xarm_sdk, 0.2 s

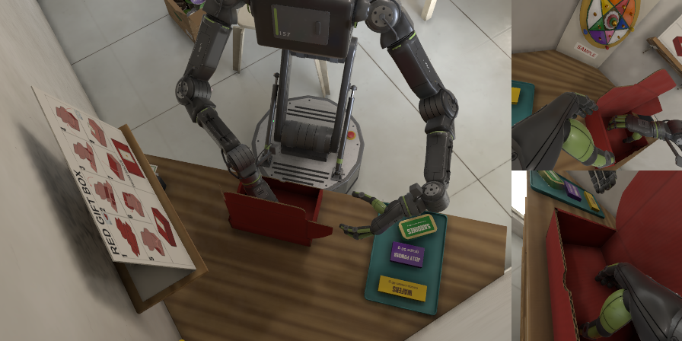R 547 3 856, 1 1 -100, 68 73 2, 81, tips 15 -2 124, 22 94 125, 4 93 125, -12 95 121, -28 96 107. L 551 242 994, -20 -94 -29, -97 15 20, 80, tips 15 1 124, 21 -95 126, 4 -94 125, -13 -95 122, -28 -96 107. Base. Camera 1025 225 2315, -37 -19 -91, -25 96 -9
right.set_servo_cartesian([546.7, 2.7, 856.4, 179.1, 0.2, 136.8])
right.set_gripper_position(716)
right.move_thumb(14.7, -2.3, 123.9)
right.move_index(21.6, 93.7, 125.4)
right.move_middle(4.2, 93.5, 124.8)
right.move_ring(-12.4, 94.9, 121.5)
right.move_little(-27.6, 95.6, 106.7)
left.set_servo_cartesian([551.0, 242.2, 994.0, 145.9, -69.5, -66.4])
left.set_gripper_position(707)
left.move_thumb(15.2, 0.6, 124.3)
left.move_index(21.2, -94.6, 125.5)
left.move_middle(4.2, -93.8, 125.1)
left.move_ring(-12.6, -95.1, 121.5)
left.move_little(-27.9, -96.1, 106.5)
base.move(0.0, 0.0, 0.0)

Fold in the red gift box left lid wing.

right.set_servo_cartesian([545.6, 0.9, 846.5, 179.4, 0.0, 136.8])
right.set_gripper_position(709)
right.move_thumb(15.1, -1.0, 124.2)
right.move_index(21.5, 93.8, 125.3)
right.move_middle(4.2, 95.5, 125.9)
right.move_ring(-12.6, 95.5, 121.5)
right.move_little(-27.7, 96.3, 106.2)
left.set_servo_cartesian([596.7, 241.7, 994.7, 143.3, -69.6, -63.3])
left.set_gripper_position(706)
left.move_thumb(15.4, 1.0, 124.3)
left.move_index(21.1, -94.5, 124.8)
left.move_middle(4.2, -94.0, 125.1)
left.move_ring(-12.6, -94.9, 121.5)
left.move_little(-27.9, -96.1, 107.0)
base.move(0.1, 0.0, 0.0)
